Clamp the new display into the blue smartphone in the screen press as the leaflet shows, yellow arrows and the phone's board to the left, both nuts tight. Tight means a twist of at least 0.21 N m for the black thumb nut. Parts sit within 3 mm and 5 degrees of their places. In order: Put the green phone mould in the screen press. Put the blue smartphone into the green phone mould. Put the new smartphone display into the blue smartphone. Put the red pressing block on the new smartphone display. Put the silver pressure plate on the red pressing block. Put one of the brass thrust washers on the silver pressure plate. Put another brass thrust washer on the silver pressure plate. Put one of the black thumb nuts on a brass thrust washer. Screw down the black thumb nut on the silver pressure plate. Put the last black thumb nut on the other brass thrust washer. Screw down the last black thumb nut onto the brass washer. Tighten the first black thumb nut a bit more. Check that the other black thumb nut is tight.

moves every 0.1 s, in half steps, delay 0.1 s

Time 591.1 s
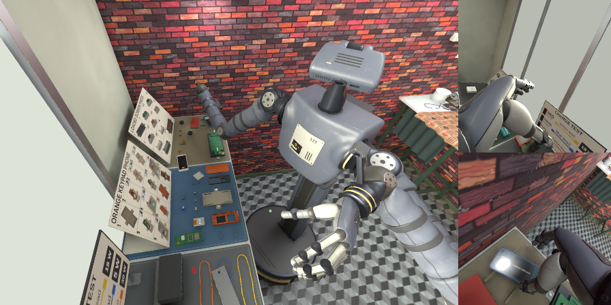C545 R473718557484599505590512543073t515503624i523591625m506591625r490541566l479539560e496684475 L527598295408538494509535593096t515512623i521394624m504394625r487393622l472396602e624631274

R479538507493500477500
R484542506494498484500
R492542503497498492500
R499538502499500497500
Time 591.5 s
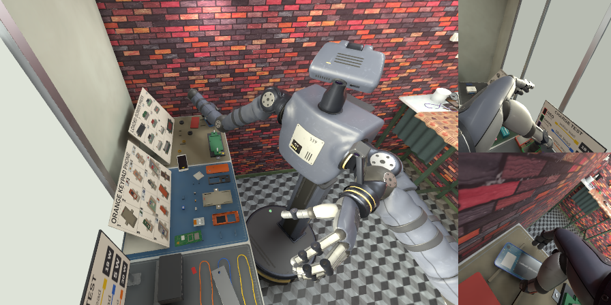C545 R470726558499600501590500543073t515503624i523591625m506591625r490541566l479539560e495679481 L527598295408538494509535593096t515512623i521394624m504394625r487393622l472396602e624631274

R500526500
R500516500
R500508500
hold
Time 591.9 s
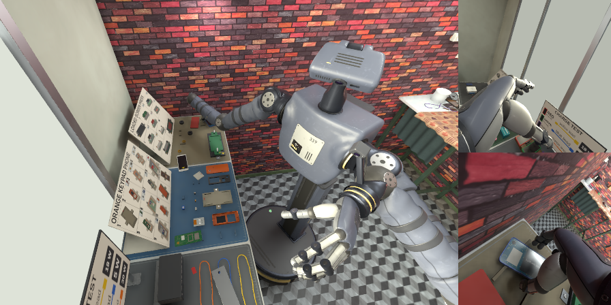C545 R469732558501600500590499543073t515503624i523591625m506591625r490541566l479539560e495679482 L527598295408538494509535593096t515512623i521394624m504394625r487393622l472396602e624631274

hold
Rt500506500i500495500m500495500
hold
Rt500506500i500495500m500495500
Rt500505500i500495500m500495500
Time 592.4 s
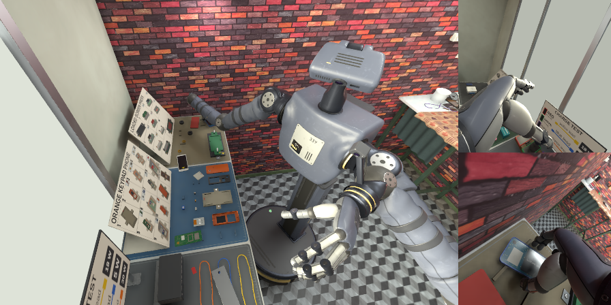C545 R469732558501600500590499543063t515508624i523586625m506587625r490541566l479539560e495679482 L527598295408538494509535593096t515512623i521394624m504394625r487393622l472396602e624631274

Rt500505500i500495500m500495500
Rt500504500i500495500m500495500
Rt500499500i500499500m500495500
Rt500504500i500498500m500498499
Rt500513499i500495500m500496499r500500498l500500498
